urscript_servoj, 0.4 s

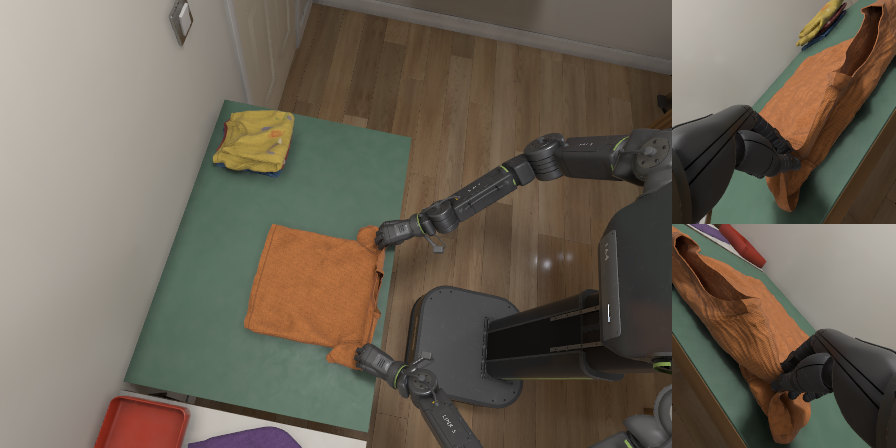R joints 14 32 -53 83 -13 -22 54, 493 -130 37, 28 11 -95, 88 36 30, 0, tips 13 37 105, 18 45 106, 4 43 107, -10 38 103, -23 40 92. L joints 38 43 -93 84 -37 -28 108, 491 170 36, 28 -11 -95, -89 35 -30, 0, tips 15 -31 106, 17 -43 106, 4 -37 104, -11 -38 102, -23 -40 92. Torso joints 886. Base. Camera 624 268 1155, 1 -36 -93, -98 -20 7
servoj([0.2394, 0.5669, -0.9233, 1.4563, -0.2224, -0.3757, 0.9509]) # right
rq_move(255) # right
set_thumb([0.013, 0.037, 0.105]) # right
set_index([0.018, 0.045, 0.106]) # right
set_middle([0.004, 0.043, 0.107]) # right
set_ring([-0.010, 0.038, 0.103]) # right
set_little([-0.023, 0.040, 0.092]) # right
servoj([0.6703, 0.7590, -1.6233, 1.4628, -0.6412, -0.4879, 1.8821]) # left
rq_move(255) # left
set_thumb([0.015, -0.031, 0.106]) # left
set_index([0.017, -0.043, 0.106]) # left
set_middle([0.004, -0.037, 0.104]) # left
set_ring([-0.011, -0.038, 0.102]) # left
set_little([-0.023, -0.040, 0.092]) # left
set_torso([0.886])
set_base([0.000, 0.000, 0.0000])

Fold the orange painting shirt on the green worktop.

servoj([-0.0903, 0.3144, -0.4361, 1.4014, -0.6949, -0.0204, 0.9696]) # right
set_thumb([0.016, 0.064, 0.093]) # right
set_index([0.016, 0.027, 0.098]) # right
set_middle([0.004, 0.033, 0.102]) # right
servoj([0.4576, 0.7409, -1.4878, 1.4053, -1.2223, -0.6268, 2.2873]) # left
set_thumb([0.016, -0.060, 0.093]) # left
set_index([0.016, -0.027, 0.098]) # left
set_middle([0.004, -0.034, 0.101]) # left
set_base([0.000, 0.000, 0.0001])
